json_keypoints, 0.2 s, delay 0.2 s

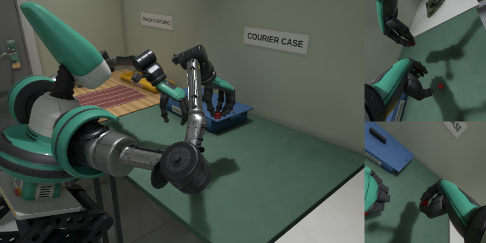R 498 -301 185, 0 -1 -100, 100 -7 0, 11, tips 15 32 124, 21 55 125, 4 61 126, -12 53 122, -28 54 109. L 433 -168 133, 0 -1 -100, -50 87 -1, 44, tips 15 -18 124, 21 -77 126, 4 -76 126, -13 -77 122, -28 -79 110. Base. Camera -209 -970 601, 58 69 -42, 76 -65 -2
{"right": {"points": [497.6, -300.7, 305.2, 482.3, -300.4, 185.2, 513.5, -302.4, 185.3], "thumb": [15.2, 31.9, 124.0], "index": [21.2, 55.5, 125.3], "middle": [3.8, 61.0, 126.0], "ring": [-12.3, 52.6, 121.8], "little": [-27.9, 54.5, 109.4]}, "left": {"points": [433.1, -166.5, 252.5, 417.2, -140.0, 132.3, 448.8, -195.2, 132.7], "thumb": [14.7, -17.7, 124.3], "index": [20.9, -76.5, 125.6], "middle": [4.2, -76.2, 125.7], "ring": [-12.5, -76.9, 121.8], "little": [-27.5, -79.0, 109.6]}, "base": [0.0, 0.0, 0.000]}

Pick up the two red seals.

{"right": {"points": [497.5, -300.6, 305.2, 487.7, -300.7, 185.1, 508.0, -302.0, 185.2], "thumb": [16.2, 46.1, 119.5], "index": [20.3, 48.2, 122.3], "middle": [4.5, 52.0, 122.0], "ring": [-12.3, 53.1, 121.8]}, "left": {"points": [430.7, -167.4, 174.2, 414.7, -140.7, 54.0, 446.3, -196.0, 54.4], "thumb": [14.8, -17.5, 124.3], "index": [20.8, -76.4, 125.6], "ring": [-12.5, -77.0, 121.8], "little": [-27.5, -79.2, 109.6]}}
